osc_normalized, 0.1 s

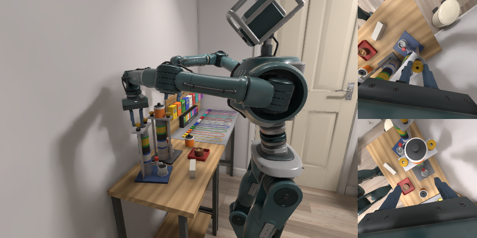R 464 -270 360, 14 23 -96, 86 -51 0, 85. L 568 16 309, -1 0 -100, 88 48 -1, 27. Base. Camera 209 846 608, 18 -93 -31, -98 -18 -5

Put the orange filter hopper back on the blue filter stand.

[-0.068, -0.107, -0.077, 0.037, -0.024, 0.066, -0.55, 0.001, 0.000, -0.017, -0.005, -0.002, 0.002, 0.67, 0.000, 0.000, 0.000]
